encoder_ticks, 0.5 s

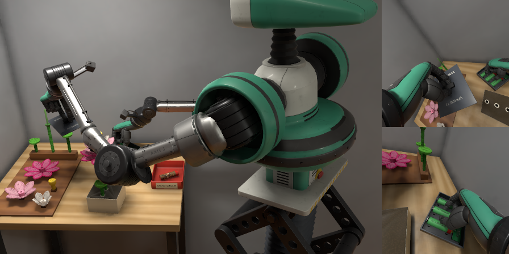R joints 54 7 -50 57 26 -50 48, 656 13 21, 2 31 -95, 100 -3 1, 7, tips 15 32 124, 15 62 125, 7 45 63, -10 42 56, -22 42 51. L joints 60 27 -24 78 47 -80 9, 656 203 240, 1 -18 -98, -97 22 -5, 10, tips 15 -32 125, 24 -56 126, 6 -57 125, -10 -43 57, -22 -41 52. Torso joints 268. Base. Camera -361 885 800, 54 -70 -46, -80 -61 -2
2662,2123,1477,2696,2344,1478,2589,7,15,32,124,15,62,125,7,45,63,-10,42,56,-22,42,51,2731,2354,1781,2931,2579,1133,2145,10,15,-32,125,24,-56,126,6,-57,125,-10,-43,57,-22,-41,52,268,0,0,2048

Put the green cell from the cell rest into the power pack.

2664,2124,1478,2697,2344,1475,2589,15,15,26,124,15,66,125,7,44,63,-10,41,56,-22,42,51,2731,2354,1781,2932,2579,1133,2146,0,16,-42,122,23,-52,125,5,-52,123,-10,-43,57,-22,-41,52,268,0,0,2048
